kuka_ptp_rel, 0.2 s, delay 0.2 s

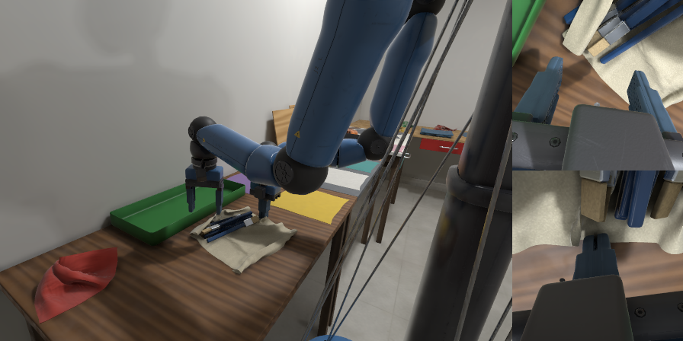R joints -20 0 86 -1 -86 -71, 412 -100 14, 1 -1 -100, 100 1 1, 2. L joints -14 10 90 0 -99 -48, 486 112 102, 0 -1 -100, -89 -46 0, 69. Torso joints 776. Base. Camera -2 626 456, 50 -80 -32, -84 -54 4

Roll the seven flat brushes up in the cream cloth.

R: GRIP(5.9)
L: PTP_REL {A1 0.95, A2 -1.30, A3 1.77, A4 0.09, A5 -0.47, A6 -8.90}
L: GRIP(79.1)
